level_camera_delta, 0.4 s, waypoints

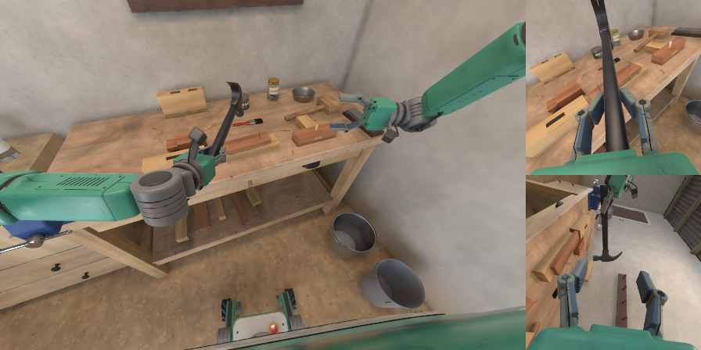R 208 258 446, -100 0 3, 0 -100 1, 76. L -128 322 364, 19 34 92, 98 2 -21, 22. Base. Camera 987, 0 76 65, 100 0 0

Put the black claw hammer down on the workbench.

R500500500499500499500 L507481489496527504478 B500500500
